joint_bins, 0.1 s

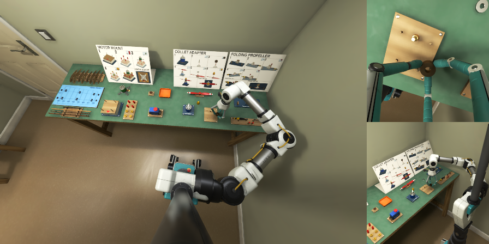R joints 89 48 -81 95 -93 95 -41, 548 -192 49, 1 0 -100, -6 -100 0, 25, tips 0 -19 199, 16 10 199, -16 10 199. Torso joints 304. Base. Camera 96 1 943, 35 7 -93, 17 -98 -1

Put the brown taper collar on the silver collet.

132 121 130 126 130 133 120 15 128 128 128 128 128 128 128 128 128 128 128 128 128
